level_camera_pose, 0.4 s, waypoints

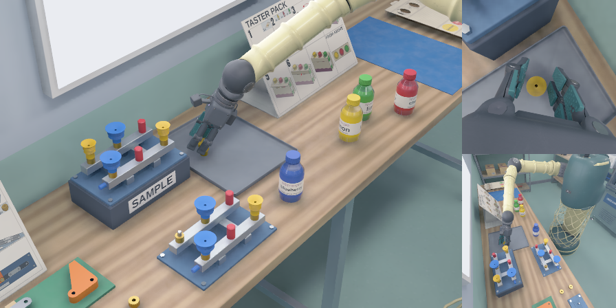R -83 1144 1535, -46 89 3, 7 0 100, 47. Camera 1996, 0 61 79, 100 0 0
R479786634454589503507500600047

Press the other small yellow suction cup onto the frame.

R479787634454589503507500600047
